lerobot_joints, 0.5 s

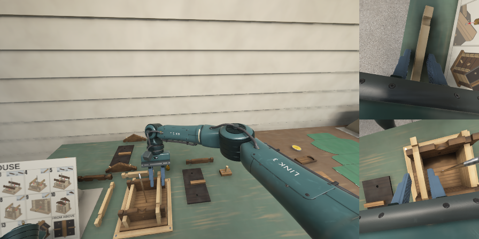R joints 84 -3 -102 55 -63 94 -124, 423 43 141, -50 0 -86, 0 100 0, 32. L joints 65 81 -113 121 -142 78 149, 266 464 23, 1 51 -86, 100 -2 0, 32. Torso joints 499. Base. Head -7 30. Camera 119 -11 603, 86 -10 -49, -12 -99 0
{"right_j1.pos": 83.7, "right_j2.pos": -2.7, "right_j3.pos": -101.5, "right_j4.pos": 55.0, "right_j5.pos": -63.4, "right_j6.pos": 93.9, "right_j7.pos": -123.8, "right_grip.pos": 29, "left_j1.pos": 65.0, "left_j2.pos": 81.3, "left_j3.pos": -112.8, "left_j4.pos": 121.2, "left_j5.pos": -142.0, "left_j6.pos": 78.4, "left_j7.pos": 148.9, "left_grip.pos": 29, "t1.pos": 499.4, "forward.pos": 0.0, "left.pos": 0.0, "turn_left.pos": 0.0, "pan.pos": -6.8, "tilt.pos": 29.7}

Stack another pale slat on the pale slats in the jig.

{"right_j1.pos": 83.7, "right_j2.pos": -2.7, "right_j3.pos": -101.5, "right_j4.pos": 54.9, "right_j5.pos": -63.4, "right_j6.pos": 93.9, "right_j7.pos": -123.9, "right_grip.pos": 29, "left_j1.pos": 65.0, "left_j2.pos": 81.3, "left_j3.pos": -112.8, "left_j4.pos": 121.2, "left_j5.pos": -142.0, "left_j6.pos": 78.5, "left_j7.pos": 149.0, "left_grip.pos": 0, "t1.pos": 499.4, "forward.pos": 0.0, "left.pos": -0.1, "turn_left.pos": 0.0, "pan.pos": -6.8, "tilt.pos": 29.7}
